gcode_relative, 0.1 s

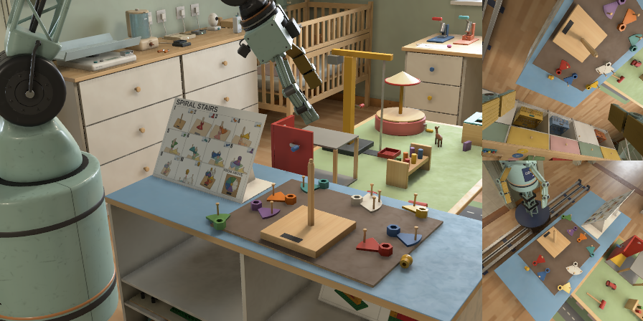R 575 -335 439, 38 -36 -85, 86 48 18, 176. Camera -590 -1068 839, 71 60 -37, 63 -78 -4

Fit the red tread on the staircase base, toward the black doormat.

G91 G1 X-5.2 Y0.2 Z-5.7 A2.9 B0.4 C-2.8 S176.0
